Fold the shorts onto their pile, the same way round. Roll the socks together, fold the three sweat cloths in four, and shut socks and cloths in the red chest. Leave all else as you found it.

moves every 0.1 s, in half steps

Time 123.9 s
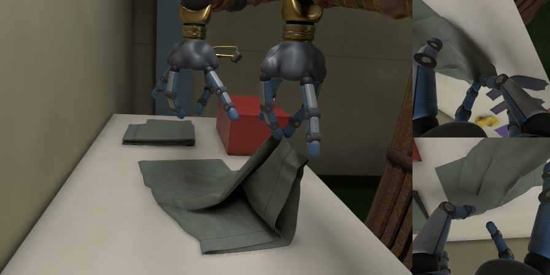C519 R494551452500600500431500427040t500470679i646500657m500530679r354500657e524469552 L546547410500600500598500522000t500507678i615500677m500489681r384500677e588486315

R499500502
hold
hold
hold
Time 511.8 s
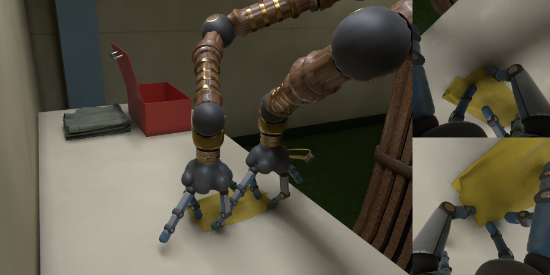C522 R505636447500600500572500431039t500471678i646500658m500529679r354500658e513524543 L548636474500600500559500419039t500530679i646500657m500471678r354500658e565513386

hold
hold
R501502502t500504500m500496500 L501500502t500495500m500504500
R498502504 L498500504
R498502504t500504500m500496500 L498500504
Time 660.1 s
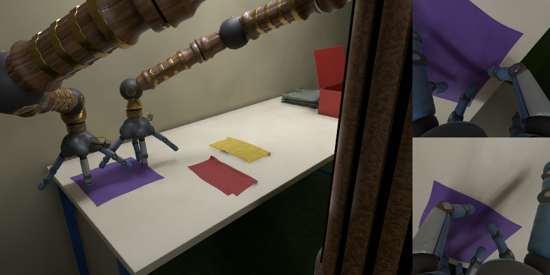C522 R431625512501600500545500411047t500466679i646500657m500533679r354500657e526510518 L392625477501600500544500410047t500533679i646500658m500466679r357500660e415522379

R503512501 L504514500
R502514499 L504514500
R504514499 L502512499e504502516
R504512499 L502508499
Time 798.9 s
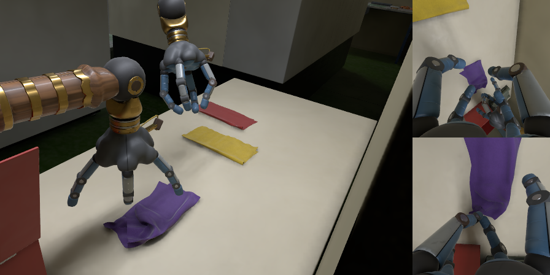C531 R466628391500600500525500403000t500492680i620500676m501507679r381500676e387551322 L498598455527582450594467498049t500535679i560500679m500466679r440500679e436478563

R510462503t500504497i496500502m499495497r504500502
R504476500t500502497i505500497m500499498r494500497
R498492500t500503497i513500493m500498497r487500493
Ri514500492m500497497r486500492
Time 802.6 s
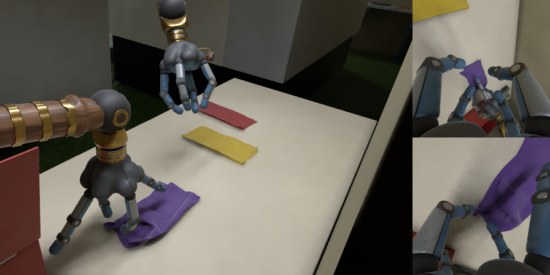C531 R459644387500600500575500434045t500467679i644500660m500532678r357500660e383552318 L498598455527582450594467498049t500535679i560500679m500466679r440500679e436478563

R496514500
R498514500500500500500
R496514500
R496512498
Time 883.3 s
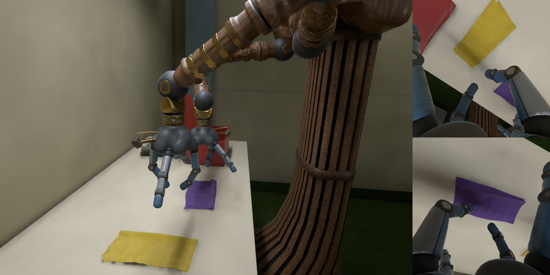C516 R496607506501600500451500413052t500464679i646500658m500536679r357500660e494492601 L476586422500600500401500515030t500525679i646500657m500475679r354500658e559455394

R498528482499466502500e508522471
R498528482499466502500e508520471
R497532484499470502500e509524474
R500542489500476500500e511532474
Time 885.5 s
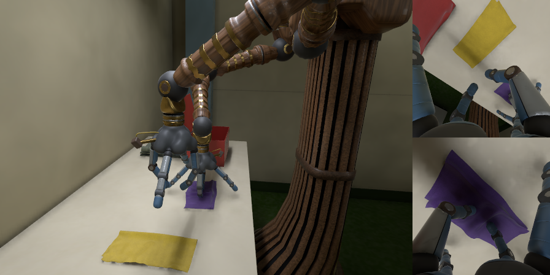C516 R495631499500600500491500400041t500471678i646500658m500531678r357500661e500508590 L476586422500600500401500515030t500525679i646500657m500475679r354500658e559456394

Rt500504501m500497501
Rt500504501m500497501
Rt500505500m500496500
Rt500505500m500495500
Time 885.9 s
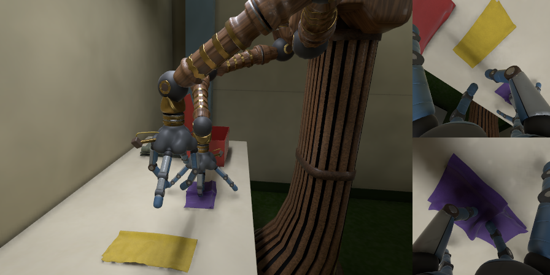C516 R495631499500600500491500400031t500477679i646500658m500527679r358500661e500508590 L476586422500600500401500515030t500525679i646500657m500475679r354500658e559456394

Rt500505500m500495500
Rt500505500
Rt500504500m500496500
Rt500504500m500496500
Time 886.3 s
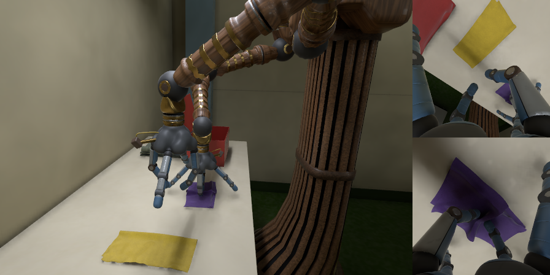C516 R495631499500600500491500400018t500483678i646500658m500522678r358500661e500508590 L476586422500600500401500515030t500525679i646500657m500475679r354500658e559456394

Rt500504500
Rt500504501m500496501
Rt500504501m500497501
Rt500504501m500496501
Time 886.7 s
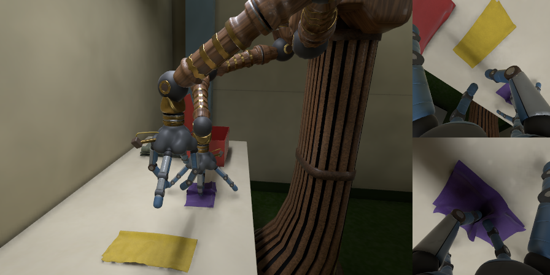C516 R495631499500600500492500400008t500489679i646500658m500517679r358500661e500508590 L476586422500600500401500515030t500525679i646500657m500475679r354500658e559456394

Rt500505500m500495500
Rt500505500m500495500
Rt500506501m500495500
Rt500504500m500498499
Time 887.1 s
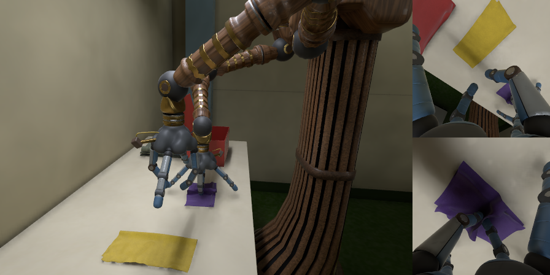C516 R495630499500600500491500400001t500493680i646500658m500513680r358500661e500508590 L477586422500600500401500515030t500525679i646500657m500475679r354500658e559456394

Rt500511493i497500503m500485492r498500498
Rt500519487i493500506m500473483r502500501
Rt500524483i492500506m500465476r506500504
Ri492500506m500466477r507500505
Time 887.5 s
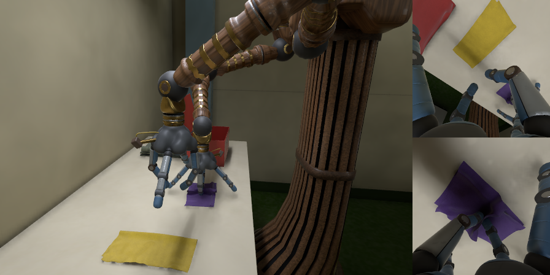C516 R495630499500600500491500400000t500494680i640500662m500513680r364500666e500508590 L476586422500600500401500515030t500525679i646500657m500475679r354500658e559456394

Ri492500506r505500503
Ri492500505r502500501
Ri492500505r499500499
Ri492500505r497500498
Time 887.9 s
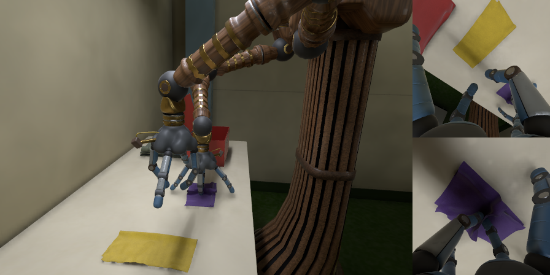C516 R495630499500600500492500400000t500494680i630500669m500513680r375500673e500508590 L477586422500600500401500515030t500525679i646500657m500475679r354500658e559456394

Ri492500505
Ri492500505
Ri491500504
Ri492500504
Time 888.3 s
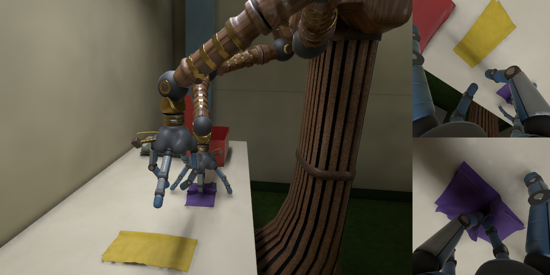C516 R495630499500600500491500400000t500494680i621500674m500513680r374500673e500508590 L476586422500600500401500515030t500525679i646500657m500475679r354500658e559456394

Rr497500498
hold
hold
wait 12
R503496503
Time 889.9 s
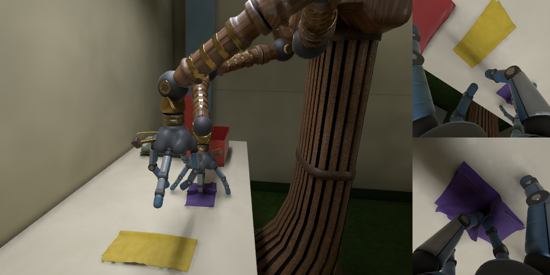C516 R495630499500600500491500400000t500494680i616500677m500513680r374500673e500508590 L476586422500600500401500515030t500525679i646500657m500475679r354500658e559456394

R503486503
R501478503e497486497
R501474503e497482497
R504474501
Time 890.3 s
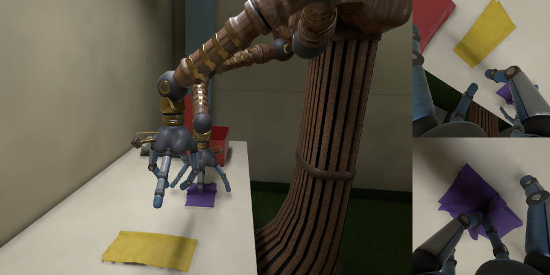C516 R495627500500600500492500400000t500494680i616500677m500513680r374500673e499505591 L476586422500600500401500515030t500525679i646500657m500475679r354500658e559455394

R502474501
R502476501
R502478501
R504486501
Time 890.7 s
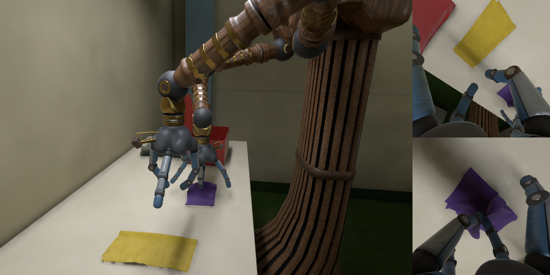C516 R495622499500600500491500400000t500494680i616500677m500513680r374500673e498502592 L476586422500600500401500515030t500525679i646500657m500475679r354500658e559455394

hold
R501498503
hold
hold
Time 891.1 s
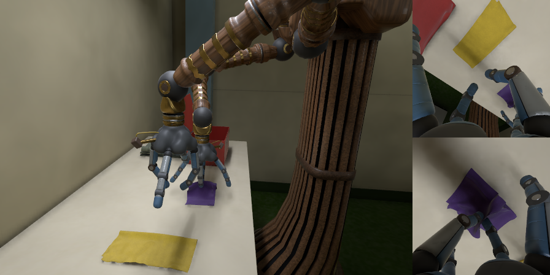C516 R495621500500600500491500400000t500494680i616500677m500513680r374500673e498502592 L476586422500600500401500515030t500525679i646500657m500475679r354500658e559455394

hold
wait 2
R502484501
R502472501
R501468503e496480499
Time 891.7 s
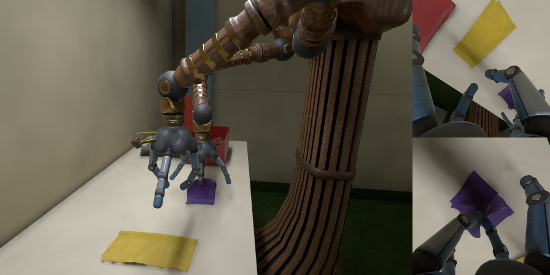C516 R495618499500600500491500400000t500494680i616500677m500513680r374500673e497500593 L476586422500600500401500515030t500525679i646500657m500475679r354500658e559455394

R503470503
R504468501
R502470501
R501482503
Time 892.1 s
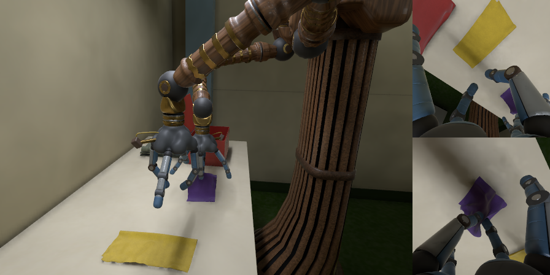C516 R495611499500600500491500400000t500494680i616500677m500513680r374500673e496496594 L476586422500600500401500515030t500525679i646500657m500475679r354500658e559455394

hold
hold
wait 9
Ri495500502r495500497
Ri494500502
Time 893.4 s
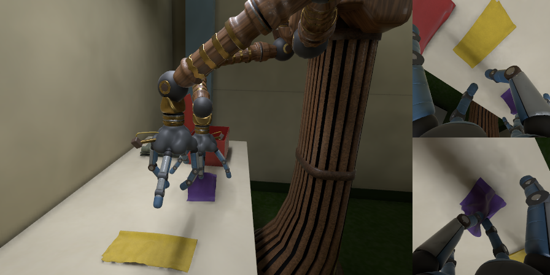C516 R495611499500600500491500400000t500494680i614500678m500513680r372500672e496495594 L476586422500600500401500515030t500525679i646500657m500475679r354500658e559455394

Ri487500505r504500503
Ri487500505r512500507
Ri487500504r512500507
Ri487500504r512500506
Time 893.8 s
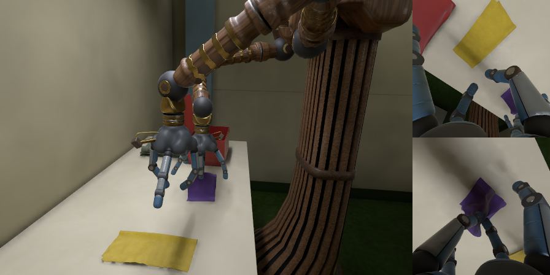C516 R495611499500600500491500400000t500494680i599500683m500513680r381500677e496495594 L476586422500600500401500515030t500525679i646500657m500475679r354500658e559455394

Ri487500503r513500506
Ri487500503r512500505
Ri490500502r511500504
Ri493500501r508500503
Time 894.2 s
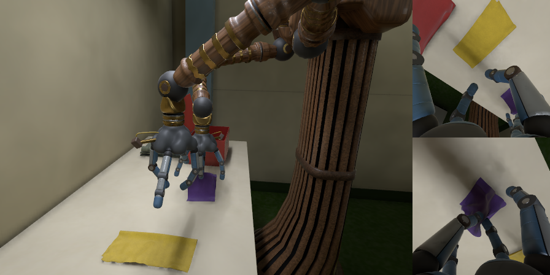C516 R495611499500600500491500400000t500494680i586500686m500513680r395500683e496495594 L476586422500600500401500515030t500525679i646500657m500475679r354500658e559455394

Ri495500500r507500502
Rr506500502
Ri496500500
Ri496500500r504500501
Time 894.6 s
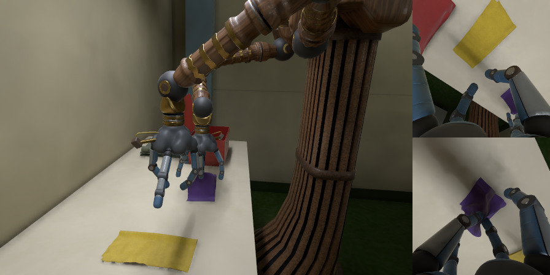C516 R495611499500600500491500400000t500493681i581500686m500512680r402500685e496495594 L476586422500600500401500515030t500525679i646500657m500475679r354500658e559455394

hold
Ri497500499
R504492501i497500499r502500500
R504478501i497500499r503500500
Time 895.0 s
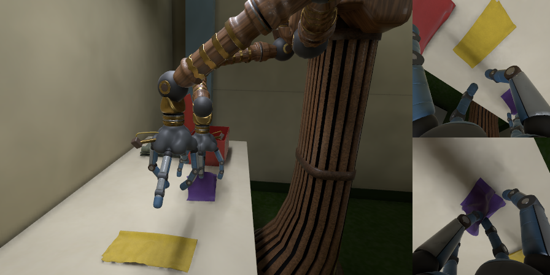C516 R495610499500600500491500400000t500492681i577500685m500512679r405500686e496495594 L476586422500600500401500515030t500525679i646500657m500475679r354500658e559455394

R501464503i496500499e497480503
R501458503i496500499r504500500e496474499
R504458501i496500499r504500500e497480501
R504460501i496500499r505500500e498484499
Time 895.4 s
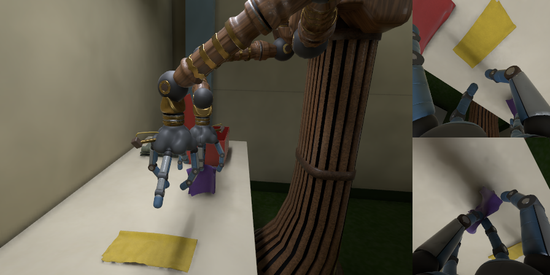C516 R495602499500600500491500400000t500492681i572500684m500512679r410500686e495490595 L476586422500600500401500515030t500525679i646500657m500475679r354500658e559455394

R501460503i496500499r505500500e497476501
R502458501i496500499r505500500
R502462501i496500499r505500500
R503480503i496500499r505500500
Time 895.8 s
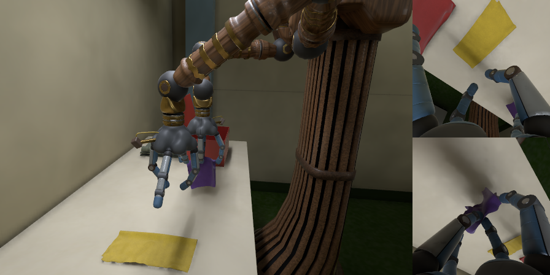C516 R495594499500600500491500400000t500492681i567500683m500512679r416500686e494484597 L476586422500600500401500515030t500525679i646500657m500475679r354500658e559456394

Ri496500499r505500500
Ri496500499r505500500
Ri496500498r505500500
R502498501i496500498r504500499
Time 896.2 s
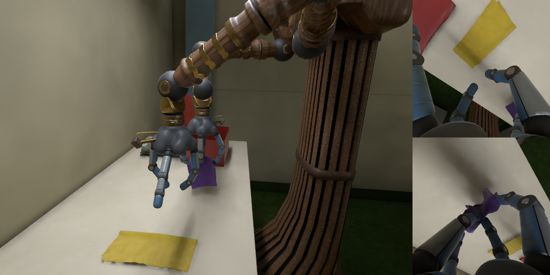C516 R495594499500600500491500400000t500492681i562500681m500512679r422500686e494484597 L476586422500600500401500515030t500525679i646500657m500475679r354500658e559456394

Ri496500498r504500499
Ri496500498r504500499
Rr504500499
Rr505500499
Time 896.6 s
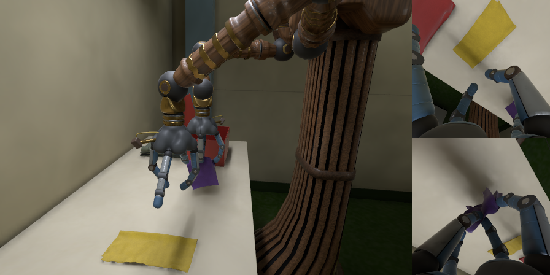C516 R495594499500600500491500400000t500492681i558500679m500512679r427500684e494484597 L476586422500600500401500515030t500525679i646500657m500475679r354500658e559456394

Rr505500499
Rr505500499
Rr504500499
Rr504500499
Rr504500499
Rr504500499
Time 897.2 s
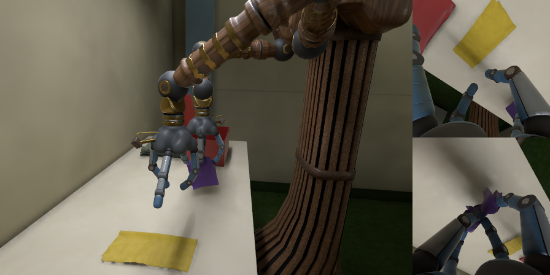C516 R495594499500600500491500400000t500492681i558500679m500512679r435500683e494484597 L476586422500600500401500515030t500525679i646500657m500475679r354500658e559456394

Rr504500498
Rr503500498
Rr503500498
Rr504500498
Rr504500498
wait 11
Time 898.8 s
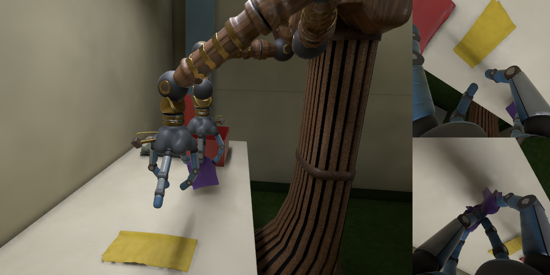C516 R495594499500600500491500400000t500493681i558500679m500512679r443500679e494484597 L476586422500600500401500515030t500525679i646500657m500475679r354500658e559456394

R505476517
R507454532
R507444539e492462533
R509446539e495464532
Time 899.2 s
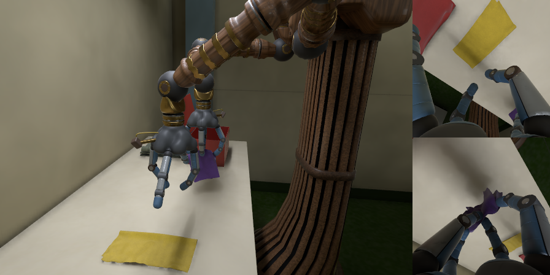C516 R496586505499600500491500400000t500493681i558500679m500512679r443500679e493479603 L476586422500600500401500515030t500525679i646500657m500475679r354500658e559456394

R508446537e497464533
R509446535
R509448535
R507446539
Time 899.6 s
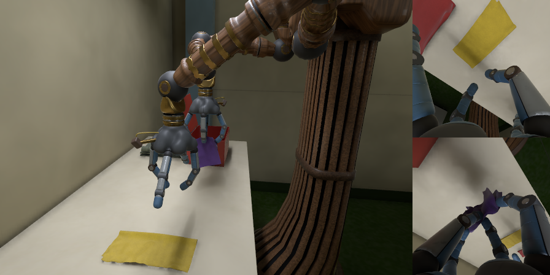C516 R497574512499600500491499400000t500493681i558500679m500512679r443500679e492470612 L476586422500600500401500515030t500525679i646500657m500475679r354500658e559456394

R509456552e500472547
R511464564e502470554
R514468569e504474559
R514468569e507474558
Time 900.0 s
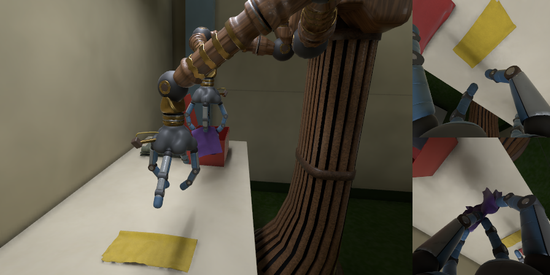C516 R499566525499600499491499400000t500493681i558500679m500512679r443500679e493463625 L476586422500600500401500515030t500525679i646500657m500475679r354500658e559456394

R512468568e509476558
R512468568e511476564
R514468569e514478562
R514470569e516478561
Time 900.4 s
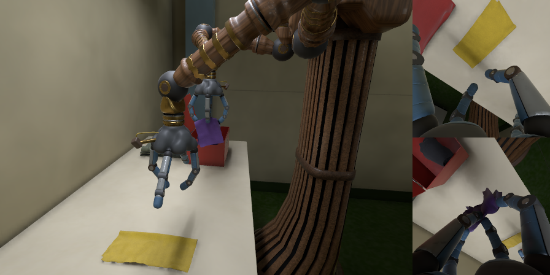C516 R502559540499600499491499400000t500493681i558500679m500512679r443500679e496457640 L476586422500600500401500515030t500525679i646500657m500475679r354500658e559456394

R512482574e519482566
R509494582e522490574
R509500586e526492575
R509500586e530492577
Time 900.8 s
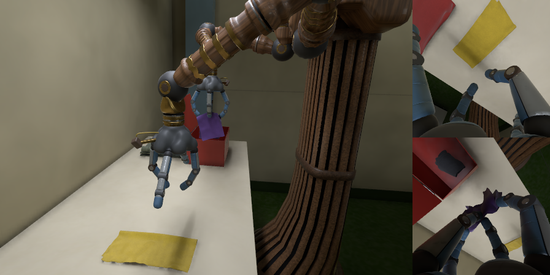C516 R503557557499600500491499400000t500493681i558500679m500512679r443500679e501453657 L476586422500600500401500515030t500525679i646500657m500475679r354500658e559456394

R509498586e534490572
R510498584e537492573
R510500584e541494574
R509500586e546494574
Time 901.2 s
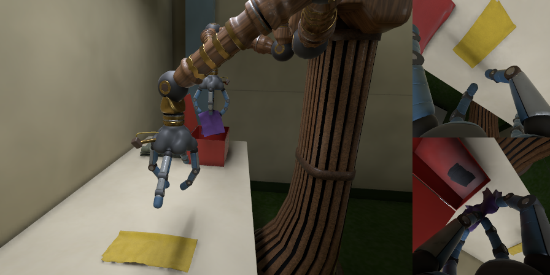C516 R505557576499600499491499400000t500493681i558500679m500512679r443500679e510451674 L477586422500600500401500515030t500525679i646500657m500475679r354500658e559456394

R509498586e550488569
R510498584e553490570
R510500584e557494567
R510500584e561494567
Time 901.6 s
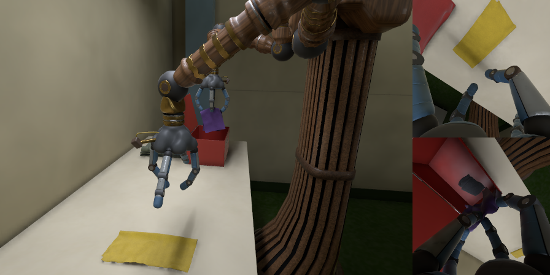C516 R507557595500600499492499400000t500493681i558500679m500512679r443500679e523448691 L476586422500600500401500515030t500525679i646500657m500475679r354500658e559456394

R509498586e565490562
R509498586e568490559
R509500586e571490555
R510500584e572492549
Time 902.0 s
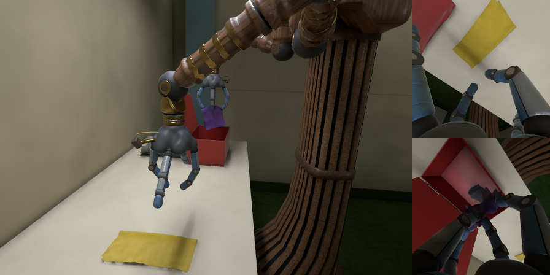C516 R508557613500600500492500400000t500493681i558500679m500512679r443500679e539446705 L477586422500600500401500515030t500525679i646500657m500475679r354500658e559456394

R507500575e564494542
R504502565e552498532
R503502563e550496526
R503502563e551496525
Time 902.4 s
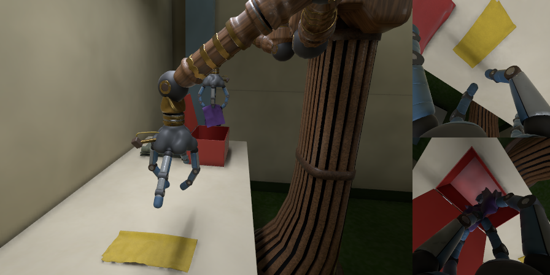C516 R509557628500600500492500400000t500493681i558500679m500512679r443500679e553445714 L477586422500600500401500515030t500525679i646500657m500475679r354500658e559456394

R505502563e549498522
R505500561e549498522
R505500561e550498520
R505502563e549498518
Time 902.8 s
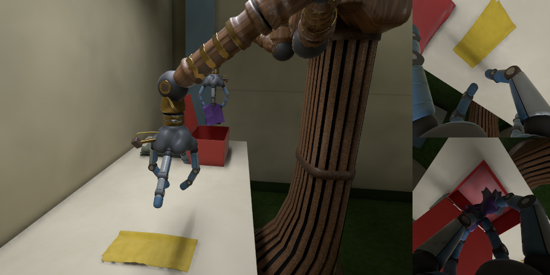C516 R510558642500600500492500400000t500493681i558500679m500512679r443500679e566444719 L477586422500600500401500515030t500525679i646500657m500475679r354500658e559456394

R503502563e546500514
R502502558e540500512
R504500536
hold
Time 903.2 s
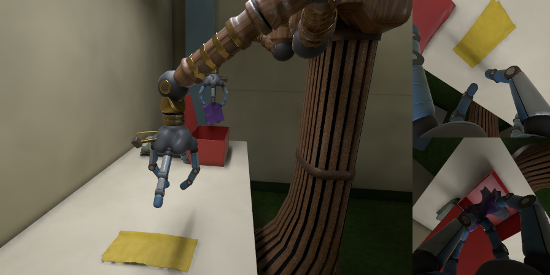C516 R510558653500600499491499400000t500493681i558500679m500512679r443500679e576444722 L477585422500600500401500515030t500525679i646500657m500475679r354500658e559456394

R502500501
hold
hold
hold
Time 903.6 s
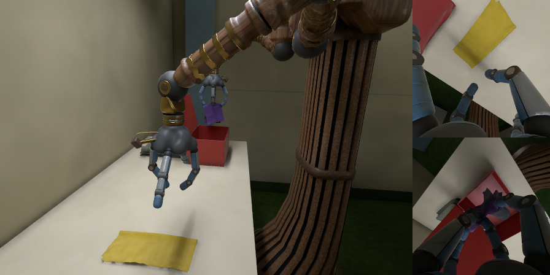C516 R510558653500600500491500400000t500493681i558500679m500512679r443500679e575444722 L476586422500600500401500515030t500525679i646500657m500475679r354500658e559456394

hold
hold
hold
hold
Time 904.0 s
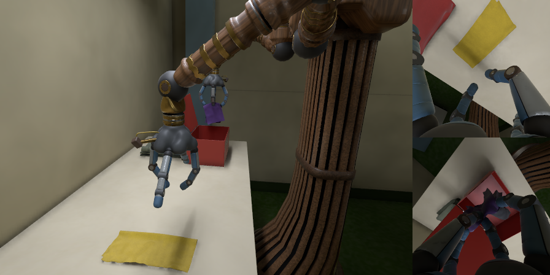C516 R510558653500600500491500400000t500493681i558500679m500512679r443500679e575444722 L477586422500600500401500515030t500525679i646500657m500475679r354500658e559456394

hold
hold
hold
hold
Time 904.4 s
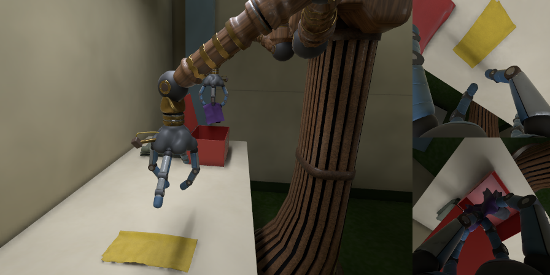C516 R510558653500600500491500400000t500493681i558500679m500512679r443500679e575444722 L476586422500600500401500515030t500525679i646500657m500475679r354500658e559456394

hold
hold
hold
hold
